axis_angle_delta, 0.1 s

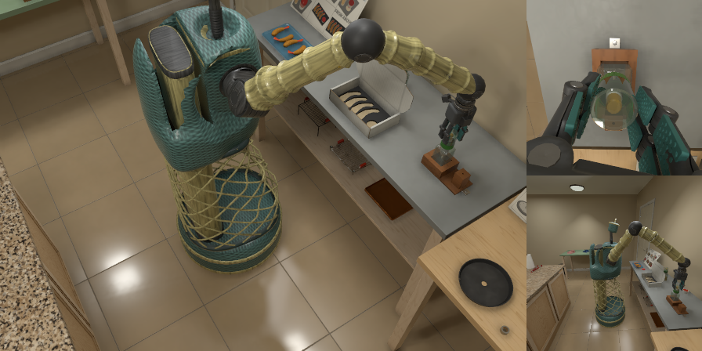R 690 -591 182, 0 -1 -100, 99 -16 0, 44. Base. Camera -401 -1418 1569, 24 55 -80, 91 -42 -2

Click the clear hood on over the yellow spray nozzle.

position: 0.0 0.0 -0.8; rotation: 0.67 -0.74 -0.07 0.1; gripper: 3.4
base: 0.0 0.0 0.0
